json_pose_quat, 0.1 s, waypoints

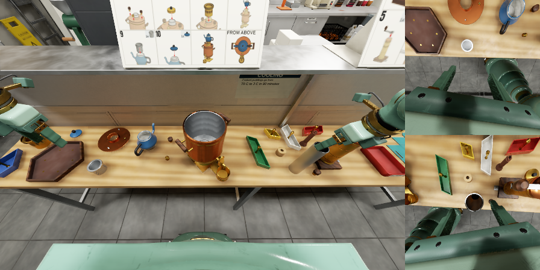R 406 -432 227, 22 7 -97, 27 -96 0, 79. L 379 448 284, 0 0 -100, -20 -98 0, 74. Base. Head 0 52. Camera 147 0 602, 62 0 -78, 0 -100 0
{"right": {"position": [0.406, -0.432, 0.227], "rotation": [0.017, -0.984, -0.134, -0.115], "gripper": 0.079}, "left": {"position": [0.379, 0.448, 0.284], "rotation": [0.002, 0.995, -0.100, -0.002], "gripper": 0.074}, "base": [0.000, 0.000, 0.000], "head": [-0.001, 0.901]}

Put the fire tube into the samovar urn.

{"right": {"position": [0.406, -0.435, 0.226], "rotation": [0.014, -0.984, -0.133, -0.114]}, "left": {"position": [0.380, 0.449, 0.283], "rotation": [0.003, 0.995, -0.099, 0.003]}, "head": [0.003, 0.900]}
